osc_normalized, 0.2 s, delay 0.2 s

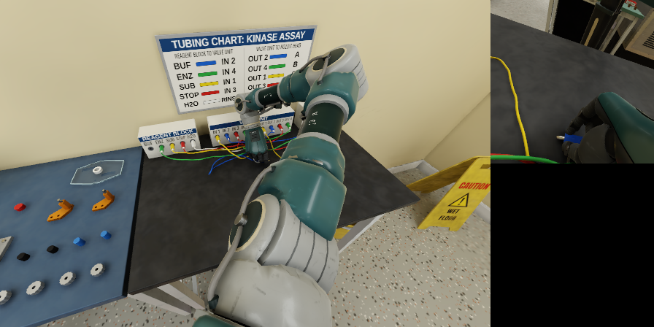R 155 -584 16, -23 -16 -96, -35 93 -7, 0, tips 13 37 124, 17 58 125, 7 45 62, -10 43 56, -22 42 51. Base. Head -72 46. Camera 75 -83 516, 21 -66 -72, -95 -31 0

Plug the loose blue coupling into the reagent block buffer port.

[-0.033, 0.009, 0.000, 0.000, 0.000, -0.060, 1.00, 0.000, 0.000, 0.000, 0.000, 0.000, 0.000, 0.000, 0.000, 0.000, 0.000, 0.000, 0.000, 0.000, 0.000, 0.000, 0.000, 0.000, 0.000, 0.000, 0.000]
